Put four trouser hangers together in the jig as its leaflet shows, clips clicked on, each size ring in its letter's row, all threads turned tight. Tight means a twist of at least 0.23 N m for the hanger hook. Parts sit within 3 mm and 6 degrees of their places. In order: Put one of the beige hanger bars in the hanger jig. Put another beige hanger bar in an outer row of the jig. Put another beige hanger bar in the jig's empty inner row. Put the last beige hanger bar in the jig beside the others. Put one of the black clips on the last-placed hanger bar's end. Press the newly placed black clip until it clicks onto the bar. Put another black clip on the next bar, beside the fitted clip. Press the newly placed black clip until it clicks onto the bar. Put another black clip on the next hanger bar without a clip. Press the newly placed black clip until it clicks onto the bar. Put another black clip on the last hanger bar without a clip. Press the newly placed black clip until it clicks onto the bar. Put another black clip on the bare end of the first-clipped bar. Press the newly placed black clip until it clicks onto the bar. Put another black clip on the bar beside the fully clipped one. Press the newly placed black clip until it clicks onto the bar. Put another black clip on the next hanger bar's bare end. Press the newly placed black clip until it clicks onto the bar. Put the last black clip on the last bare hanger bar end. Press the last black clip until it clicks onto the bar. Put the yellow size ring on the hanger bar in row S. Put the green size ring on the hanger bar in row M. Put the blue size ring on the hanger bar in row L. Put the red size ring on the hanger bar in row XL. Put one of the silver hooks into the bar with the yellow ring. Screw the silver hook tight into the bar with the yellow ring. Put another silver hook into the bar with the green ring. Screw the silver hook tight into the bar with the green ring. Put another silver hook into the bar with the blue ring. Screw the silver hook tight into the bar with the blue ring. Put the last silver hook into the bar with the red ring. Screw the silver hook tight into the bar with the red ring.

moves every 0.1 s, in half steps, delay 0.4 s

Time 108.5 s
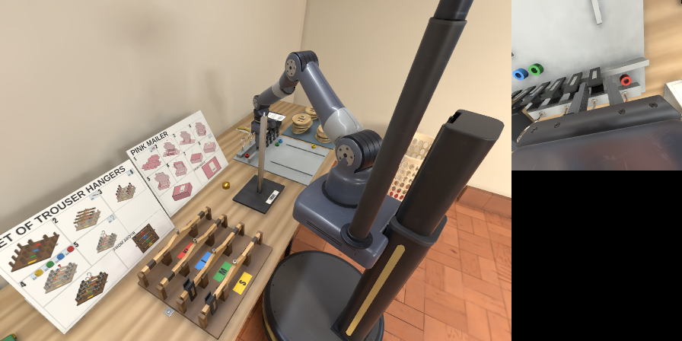C538 R513680542500600500452500412033e545564488

hold
hold
hold
R501484498
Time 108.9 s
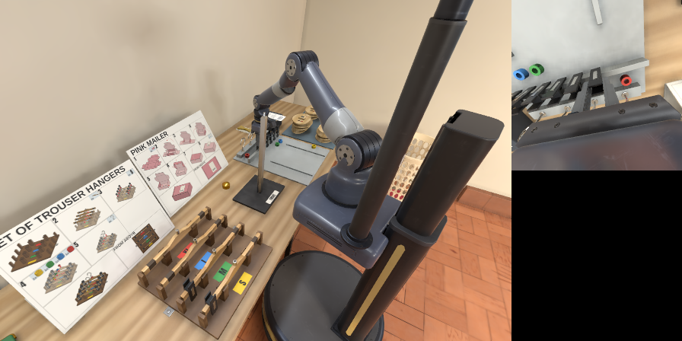C538 R513680542500600500452500412023e545564488

R499466497
R493442491
R483428478
R457432447
R434450418
R424458403
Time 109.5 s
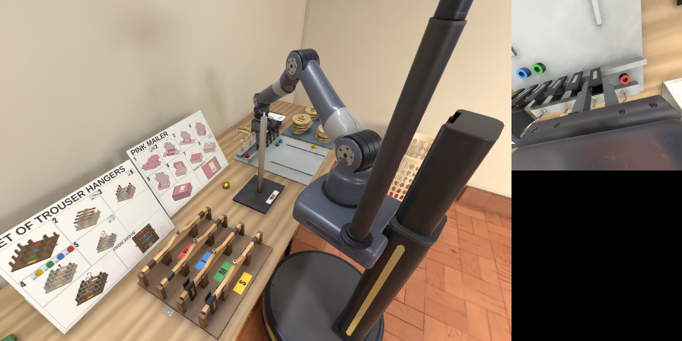C538 R513675542500600500452500412023e546560486

R425460399
R428462398
R432464398
R432466393
